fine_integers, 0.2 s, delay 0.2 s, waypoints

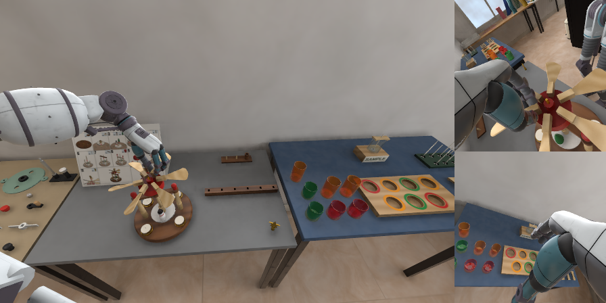R 560 -409 1332, 0 0 -100, 100 0 0, 119, tips 21 -14 152, 30 130 154, 6 130 155. L 472 433 1043, -11 -5 -99, -5 100 -5, 8, tips 21 -44 153, 33 -73 154, 9 -72 154. Base. Head 18 42. Camera 106 26 1556, 71 23 -67, 31 -95 0
56020,-40941,133171,22202,22224,19,11900,2128,-1350,15193,2995,12959,15360,574,13026,15451,47180,43322,104296,647,-30244,723,848,2078,-4353,15294,3305,-7255,15423,894,-7228,15428,0,0,0,3147,7328

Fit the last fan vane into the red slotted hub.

55989,-40939,133152,22208,22230,58,11900,2126,-1344,15195,2996,12954,15362,572,13023,15453,47182,43323,103396,645,-30252,719,0,2284,-6256,14686,3160,-6323,15111,813,-6224,15008,10,-29,4,3141,7330
